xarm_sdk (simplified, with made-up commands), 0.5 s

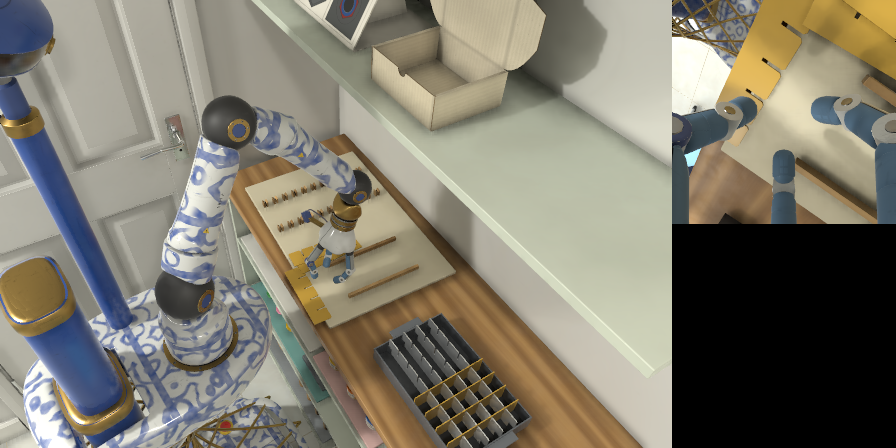R 390 -4 69, -29 5 -96, 94 -15 -30, 44, tips 0 -30 147, 26 15 147, -26 15 147. Base. Camera -97 -723 1126, 41 57 -72, 80 -60 -1
arm.set_servo_cartesian([389.8, -4.4, 69.2, -162.7, -0.1, 81.1])
arm.set_gripper_position(266)
arm.move_thumb(0.0, -30.1, 146.6)
arm.move_index(26.1, 15.2, 146.5)
arm.move_middle(-26.4, 15.1, 146.6)
base.move(0.0, 0.0, 0.0)

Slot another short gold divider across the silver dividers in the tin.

arm.set_servo_cartesian([384.3, -1.1, 72.8, -163.8, -0.3, 72.9])
arm.set_gripper_position(264)
arm.move_index(26.2, 15.7, 146.9)
arm.move_middle(-26.2, 14.8, 146.5)
base.move(0.0, 0.1, 0.0)
